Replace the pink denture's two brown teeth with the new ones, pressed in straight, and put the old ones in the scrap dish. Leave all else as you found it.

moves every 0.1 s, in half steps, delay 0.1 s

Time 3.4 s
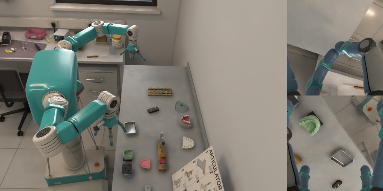C542 R469738446499600500482500598126t500427623i572500623m500572623r428500623e420692394 L491748629500600500466500406000t500509619i594500610m500497617r405500609e427708662

B501500495
Lm500491504 B502500486
B503500474
R495496497 L498496496500502500500 B505499463
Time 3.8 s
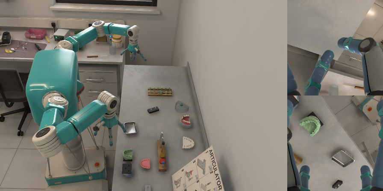C542 R469738445499600500483500599126t500427623i572500623m500572623r428500623e418692394 L493748628500600500465500406014t500515623i596500609m500487623r404500609e429708662

B506498456
B507497449
B509496442
R496498499 B510494438
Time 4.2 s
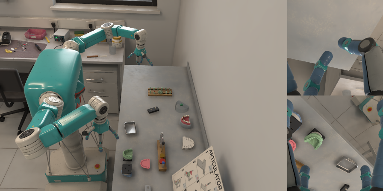C542 R459738436499600500496500600126t500427623i572500623m500572623r428500623e402692391 L506748613500600499452499412016t500515624i596500609m500486623r404500609e448708655

L501498498 B510492437
L501498498 B511490434
B511488433
R501498498 B512485432
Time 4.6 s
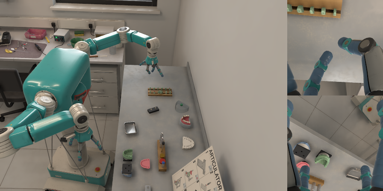C542 R440738423499600501518500598126t500427623i572500623m500572623r428500623e375691392 L525748586500600500434499425016t500515623i596500609m500486623r404500609e478708639

B512483432
B513480434
B514478441
B515475444
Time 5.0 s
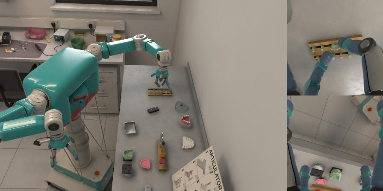C542 R417738414500600501542499591126t500427623i572500623m500572623r428500623e346691400 L540748550499600500418499443016t500515623i596500609m500486623r404500609e507708614

B514473449
B514472453
B513470461
B511468468
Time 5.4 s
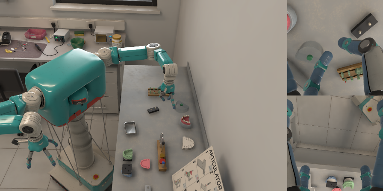C542 R398738410500600501558500581126t500427623i572500623m500572623r428500623e324691412 L545748521499600500408499460016t500515623i596500609m500486623r404500609e527708586

L499498502 B510467475
B508465485
R501498498 B506464495
R502498501 B504463501
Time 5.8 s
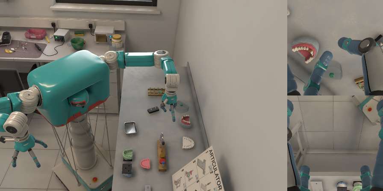C542 R384738409500600501570500571126t500427623i572500623m500572623r428500623e313691421 L546748497500600500403500475016t500515623i596500609m500486623r404500609e537708567

L497496505 B502462506
hold
hold
hold
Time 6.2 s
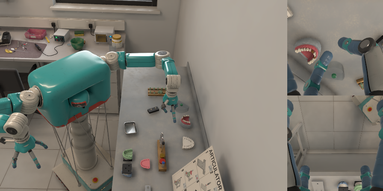C542 R385738409500600501570500571126t500427623i572500623m500572623r428500623e314692420 L547748496500600500403500475016t500515623i596500609m500486623r404500609e538708567

hold
hold
hold
L516496508 B500500500
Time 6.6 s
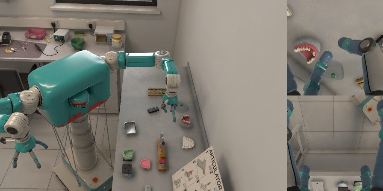C542 R385738409500600501570500571126t500427623i572500623m500572623r428500623e314692419 L547748497499600500403499474016t500515623i596500609m500486623r404500609e538708568

L536498514
L561510521
L578524527
L570544525
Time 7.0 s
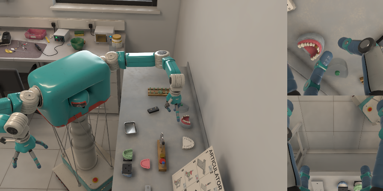C542 R385738409500600501570500571126t500427623i572500623m500572623r428500623e314692419 L554749499499600500403499474016t500515623i596500609m500486623r404500609e538708569

L554558519
L536554514
L521536509
L509516504
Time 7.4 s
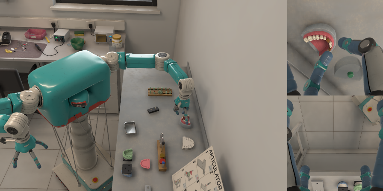C542 R385738409500600501570500571126t500427623i572500623m500572623r428500623e314692419 L567760504499600500403499474016t500515623i596500609m500486623r404500609e538713570

hold
L499498502
hold
L499500502
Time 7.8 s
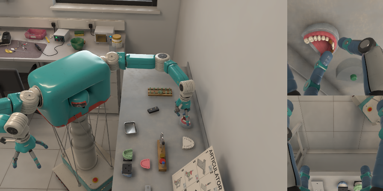C542 R385738409500600501570500571126t500427623i572500623m500572623r428500623e314692419 L568763504499600500403499474016t500515623i596500609m500486623r404500609e538714570

L503510502
L510524507
L516538508501502498500
L518546509
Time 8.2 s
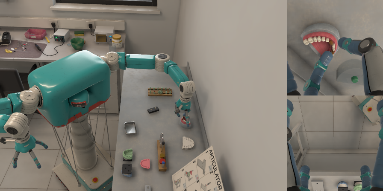C542 R385738409500600501570500571126t500427623i572500623m500572623r428500623e314692419 L569766505500600500403500474016t500515623i596500609m500486623r404500609e539716570

L510538507
L504522505
hold
hold
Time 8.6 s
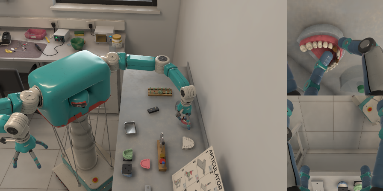C542 R385738409500600501570500571126t500427623i572500623m500572623r428500623e314692419 L572774506500600500403500475016t500515623i596500609m500486623r404500609e539719570

Lt500495500m500504500
Lt500494500m500505500
Lt500494500m500505500
Lt500494500m500506500
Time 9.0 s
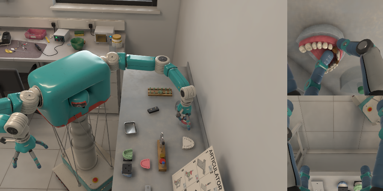C542 R385738409500600501570500571126t500427623i572500623m500572623r428500623e314692419 L572774506500600500403500475010t500511624i596500609m500488623r404500609e539719570

Lt500494500m500506500
Lt500496499m500503499
Lt500496496i499500501m500508495r501500501
Lt500492494i496500503m500514491r503500502
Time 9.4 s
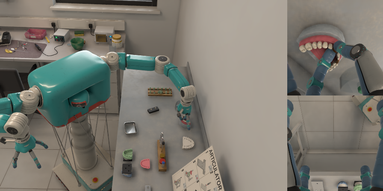C542 R385738409500600501570500571126t500427623i572500623m500572623r428500623e314692419 L572774506500600500403500475002t500506624i596500609m500491625r404500609e539719570

Lt500489492i495500504m500517488r505500504
Lt500490494i495500504m500516490r505500504
Lt500490494i495500504r505500504
L500492500i495500504r505500504
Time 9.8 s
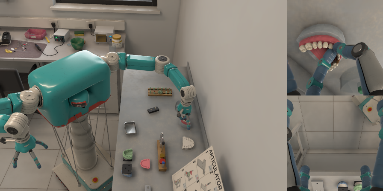C542 R385738409500600501570500571126t500427623i572500623m500572623r428500623e314692419 L572774506500600500403500475000t500505622i592500612m500493622r408500612e539719571

L500488500i494500504r506500504
L499478502i494500504r506500504
L499470502i494500504r506500503
L499470502i494500503r506500503
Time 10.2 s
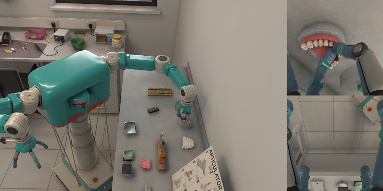C542 R385738409500600501570500571126t500427623i572500623m500572623r428500623e314692419 L572772506500600501403500475000t500505622i585500617m500493622r415500616e539718570

L499474502r505500503
hold
Li496500502r503500502
Li496500502r504500502
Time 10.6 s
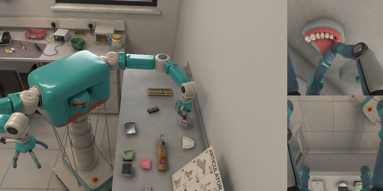C542 R385738409500600501570500571126t500427623i572500623m500572623r428500623e314692419 L572767506500600500403500475000t500505622i579500620m500493622r420500620e539716570

hold
L496496499
L478492497500496500500t500491495m500514492
L456490495500490500500m500513492
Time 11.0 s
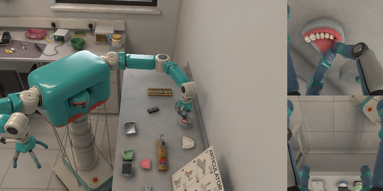C542 R385738409500600501570500571126t500427623i572500623m500572623r428500623e314692419 L572767506500600500403500475000t500505622i576500622m500493622r424500621e539716570

L417490491500482500500
L383490488499476502500
L362494484500472500500t500492495
L353496483500470500500
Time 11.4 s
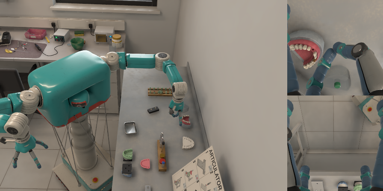C542 R385738409500600501570500571126t500427623i572500623m500572623r428500623e314692419 L555766504500600500407500464000t500505622i576500622m500493623r424500621e539715574

L352498481500468500500
L352498481499468502500
L353500483499468502500m500512493
L360504484499470502500e492504435
